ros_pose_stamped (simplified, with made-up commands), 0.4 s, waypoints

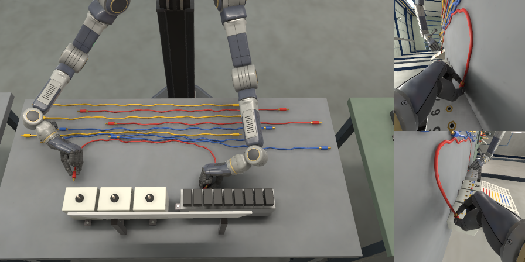R 624 -363 51, 81 8 -58, -7 100 4, 1, tips 14 36 125, 16 58 126, 7 45 63, -10 43 56, -22 42 51. L 679 117 12, 63 -38 -68, 48 88 -5, 1, tips 14 -35 123, 16 -59 125, 7 -45 63, -10 -42 56, -22 -42 51. Base. Camera 1076 81 1202, -47 1 -88, 1 100 0
right_pose: {position: {x: 0.6236, y: -0.3626, z: 0.0512}, orientation: {x: -0.022, y: 0.888, z: 0.034, w: 0.459}}
right_gripper: {position: 0.0011}
right_thumb: {thumb_x: 0.0139, thumb_y: 0.0356, thumb_z: 0.1246}
right_index: {index_x: 0.0165, index_y: 0.0584, index_z: 0.1259}
right_middle: {middle_x: 0.0066, middle_y: 0.0450, middle_z: 0.0632}
right_ring: {ring_x: -0.0100, ring_y: 0.0431, ring_z: 0.0563}
right_little: {little_x: -0.0221, little_y: 0.0418, little_z: 0.0512}
left_pose: {position: {x: 0.6790, y: 0.1173, z: 0.0117}, orientation: {x: 0.218, y: 0.889, z: -0.120, w: 0.384}}
left_gripper: {position: 0.0014}
left_thumb: {thumb_x: 0.0139, thumb_y: -0.0355, thumb_z: 0.1233}
left_index: {index_x: 0.0158, index_y: -0.0589, index_z: 0.1247}
left_middle: {middle_x: 0.0066, middle_y: -0.0448, middle_z: 0.0626}
left_ring: {ring_x: -0.0101, ring_y: -0.0422, ring_z: 0.0560}
left_little: {little_x: -0.0221, little_y: -0.0423, little_z: 0.0509}
base: {forward: 0.0000, left: 0.0000, turn_left: 0.000}

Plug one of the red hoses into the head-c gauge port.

right_pose: {position: {x: 0.6581, y: -0.3356, z: 0.0494}, orientation: {x: -0.017, y: 0.889, z: 0.032, w: 0.457}}
right_gripper: {position: 0.0001}
right_thumb: {thumb_x: 0.0157, thumb_y: 0.0438, thumb_z: 0.1224}
right_index: {index_x: 0.0174, index_y: 0.0508, index_z: 0.1236}
right_middle: {middle_x: 0.0066, middle_y: 0.0450, middle_z: 0.0638}
right_ring: {ring_x: -0.0100, ring_y: 0.0432, ring_z: 0.0568}
right_little: {little_x: -0.0212, little_y: 0.0410, little_z: 0.0515}
left_pose: {position: {x: 0.6784, y: 0.1176, z: 0.0066}, orientation: {x: 0.219, y: 0.891, z: -0.119, w: 0.380}}
left_gripper: {position: 0.0000}
left_thumb: {thumb_x: 0.0155, thumb_y: -0.0406, thumb_z: 0.1217}
left_index: {index_x: 0.0166, index_y: -0.0526, index_z: 0.1225}
left_middle: {middle_x: 0.0066, middle_y: -0.0450, middle_z: 0.0631}
left_ring: {ring_x: -0.0105, ring_y: -0.0417, ring_z: 0.0567}
left_little: {little_x: -0.0217, little_y: -0.0423, little_z: 0.0508}
base: {forward: -0.0002, left: 0.0001, turn_left: 0.000}
